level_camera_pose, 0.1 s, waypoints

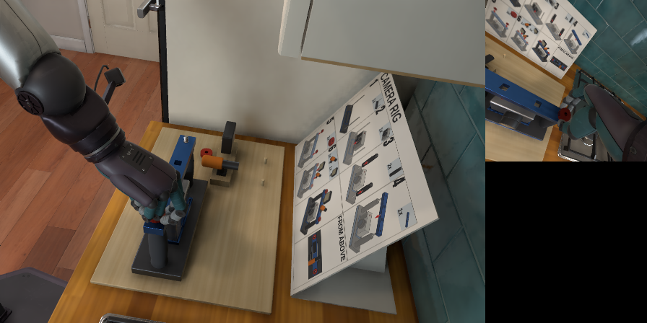R -86 476 389, 0 100 0, 98 0 -22, 21, tips 14 30 124, 24 64 125, 6 66 124, -10 43 56, -22 42 51. Camera 643, 7 68 73, 99 -10 0
R478619347500600500598500478021t500500500i500500500m500500500r500500500l500500500

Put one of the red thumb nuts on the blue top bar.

R478619347499600500589501454006t502515495i499492498m500491497r500499500
